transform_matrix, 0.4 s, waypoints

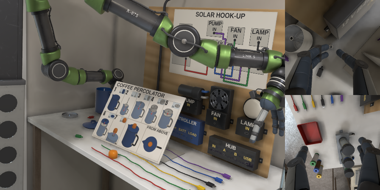R 544 -692 1064, 1 2 -100, 100 4 1, 126, tips 0 -75 146, 12 74 147, -12 74 147. L 594 132 880, 47 -17 -86, -65 -73 -21, 18, tips 0 18 145, 12 -17 147, -12 -17 147. Base. Camera -375 -1247 1382, 59 78 -22, 81 -59 7
right matrix: -0.043 0.999 0.010 0.544 0.999 0.042 0.021 -0.692 0.020 0.011 -1.000 1.064; gripper: 0.126; thumb: 0.000 -0.075 0.146; index: 0.012 0.074 0.147; middle: -0.012 0.074 0.147
left matrix: 0.595 -0.651 0.472 0.594 -0.662 -0.730 -0.172 0.132 0.456 -0.210 -0.865 0.880; gripper: 0.018; thumb: 0.000 0.018 0.145; index: 0.012 -0.017 0.147; middle: -0.012 -0.017 0.147
base: 0.000 0.000 0.000

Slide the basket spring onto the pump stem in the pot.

right matrix: -0.041 0.999 0.010 0.545 0.999 0.040 0.021 -0.692 0.021 0.011 -1.000 1.064
left matrix: 0.598 -0.653 0.464 0.619 -0.662 -0.729 -0.173 0.129 0.452 -0.203 -0.869 0.841; middle: -0.012 -0.018 0.147
